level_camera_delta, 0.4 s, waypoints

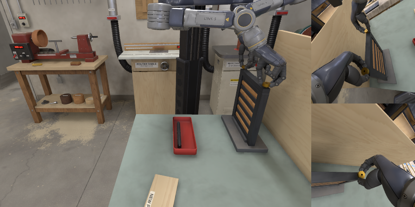R 402 263 641, 0 100 0, 84 0 -54, 19, tips 15 28 125, 24 62 125, 7 63 125, -10 40 57, -21 40 52. L 416 264 861, 0 100 0, -37 0 93, 20, tips 16 -27 124, 23 -62 125, 6 -62 125, -10 -40 57, -21 -40 52. Base. Camera 578, -1 47 88, 100 3 0

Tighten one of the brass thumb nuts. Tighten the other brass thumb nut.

R500500498501576500485t502518495i498494498m499490496r500500499l500502499 L500500500500575500485t500480494i498510497m500507497r500498499l500500499 B500500500
